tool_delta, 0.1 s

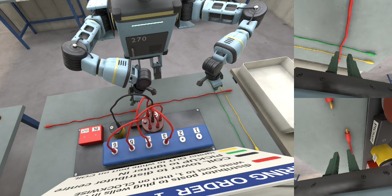R -118 689 415, -40 92 -8, 16 -1 -99, 22. L 385 689 510, 41 91 7, -17 0 99, 22. Base. Camera 765, -4 84 54, 100 4 0

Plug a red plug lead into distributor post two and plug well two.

R501501500500500500500 L500500500 B500531501
